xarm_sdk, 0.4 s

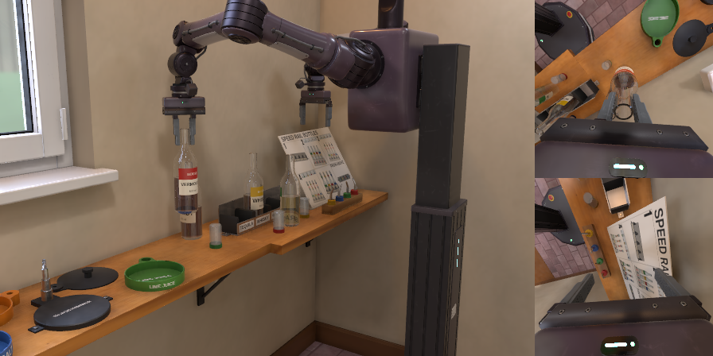R 455 -308 313, 0 0 -100, 98 -17 0, 110. L 495 379 313, 0 0 -100, 62 79 0, 30. Base. Camera -502 1476 496, 54 -82 -19, -84 -55 0
right.set_servo_cartesian([455.1, -308.2, 313.3, 179.9, -0.1, 80.1])
right.set_gripper_position(850)
left.set_servo_cartesian([494.5, 379.0, 313.0, -180.0, 0.2, 142.0])
left.set_gripper_position(229)
base.move(0.0, 0.0, 0.0)

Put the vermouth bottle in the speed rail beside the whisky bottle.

right.set_servo_cartesian([455.0, -308.8, 313.0, 179.9, -0.1, 80.1])
left.set_servo_cartesian([462.5, 279.3, 369.7, -180.0, 0.0, 142.5])
left.set_gripper_position(0)
base.move(0.1, 0.0, 0.0)
